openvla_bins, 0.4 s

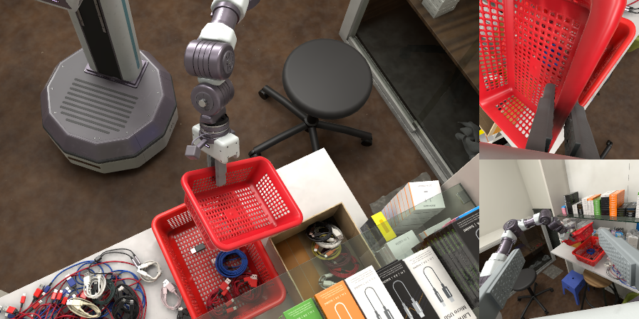R -619 -303 971, 95 30 0, -28 87 -41, 104. L -50 56 1230, 3 84 54, -66 -39 64, 13. Camera 1370, 4 -39 -92

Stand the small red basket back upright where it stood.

128 128 128 128 128 128 255 180 94 173 145 155 116 0
